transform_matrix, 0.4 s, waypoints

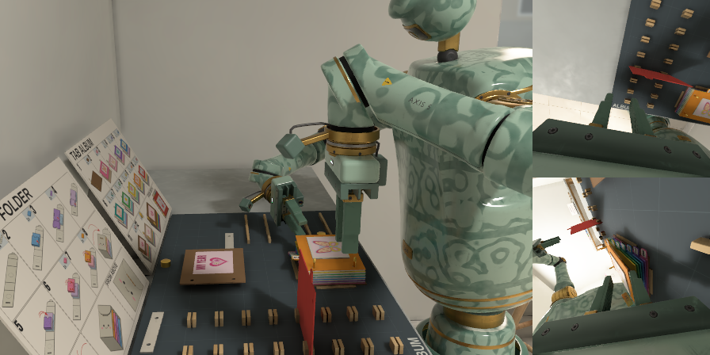R 372 -94 849, -31 88 -35, 0 -37 -93, 30. L 369 346 999, 0 -1 -100, 0 -100 1, 30. Base. Camera 521 999 1266, -7 -96 -26, -100 7 0
right matrix: 0.951 0.000 -0.309 0.372 0.287 -0.373 0.882 -0.094 -0.116 -0.928 -0.355 0.849; gripper: 0.030
left matrix: 1.000 0.003 0.003 0.369 0.003 -1.000 -0.009 0.346 0.003 0.009 -1.000 0.999; gripper: 0.030
base: 0.000 0.000 0.000

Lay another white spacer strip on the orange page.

right matrix: 0.914 0.177 -0.366 0.387 0.406 -0.431 0.806 -0.126 -0.015 -0.885 -0.465 0.873
left matrix: 1.000 0.003 0.003 0.369 0.003 -1.000 -0.008 0.346 0.003 0.008 -1.000 0.999
base: 0.000 0.000 -0.001
